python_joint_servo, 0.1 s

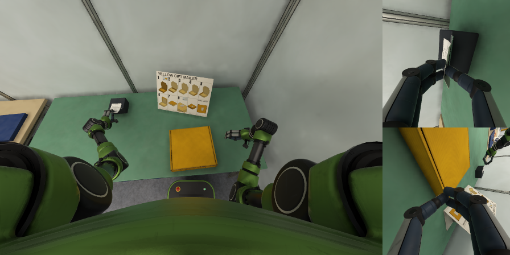R joints 25 -5 112 16 -110 -97, 427 -228 152, 18 80 -57, 13 56 82, 0, tips 0 -4 144, 12 4 146, -12 5 146. L joints 44 23 59 23 -58 -47, 646 596 98, 95 8 -31, -31 -3 -95, 0, tips 0 6 143, 12 -7 145, -12 -7 146. Torso joints 706. Base. Head 0 62. Camera 98 1 893, 47 0 -88, 0 -100 0
right.servo_j([0.440, -0.082, 1.960, 0.274, -1.918, -1.698])
right.gripper.move(0.000)
right.move_thumb(0.000, -0.004, 0.144)
right.move_index(0.012, 0.004, 0.146)
right.move_middle(-0.012, 0.005, 0.146)
left.servo_j([0.762, 0.409, 1.026, 0.401, -1.018, -0.813])
left.gripper.move(0.000)
left.move_thumb(0.000, 0.006, 0.143)
left.move_index(0.012, -0.007, 0.145)
left.move_middle(-0.012, -0.007, 0.146)
torso.move(0.706)
base.move(0.000, 0.000, 0.000)
head.move(-0.001, 1.081)

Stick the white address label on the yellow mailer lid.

right.move_index(0.012, 0.002, 0.146)
left.servo_j([0.771, 0.363, 1.154, 0.388, -1.097, -0.787])
left.move_thumb(0.000, 0.001, 0.141)
left.move_index(0.012, -0.002, 0.143)
left.move_middle(-0.012, -0.001, 0.144)
